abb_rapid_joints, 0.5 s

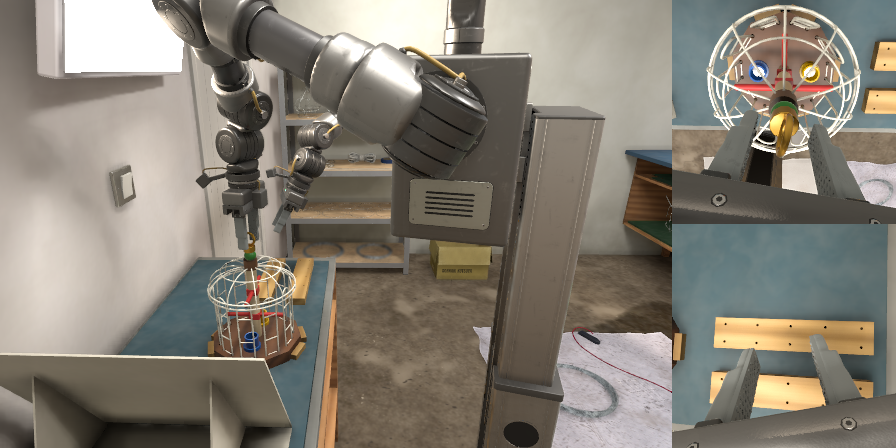R joints 91 50 -117 112 -38 -22 -67, 548 -276 1020, 42 24 -87, 49 -87 0, 44. L joints 119 -4 -132 106 -41 17 -161, 466 38 1106, 0 0 -100, 5 -100 0, 44. Torso joints 898. Base. Camera 22 800 1451, 29 -90 -34, -95 -30 -1
T_ROB_R: MoveAbsJ [90.8,50.5,-117.1,112.2,-38.1,-22.4,-67.3], vmax, fine, tool0;
T_ROB_R: g_MoveTo 44.3;
T_ROB_L: MoveAbsJ [119.0,-3.6,-132.3,106.3,-40.9,17.1,-160.9], vmax, fine, tool0;
T_ROB_L: g_MoveTo 44.5;
Set_torso [897.5];
Set_base [0.0,0.0,0.0];

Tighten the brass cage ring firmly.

T_ROB_R: MoveAbsJ [90.9,50.5,-117.1,112.2,-38.2,-22.4,-67.2], vmax, fine, tool0;
T_ROB_L: MoveAbsJ [115.4,-0.7,-126.1,105.6,-48.9,15.6,-106.0], vmax, fine, tool0;
Set_base [-0.1,0.0,0.0];
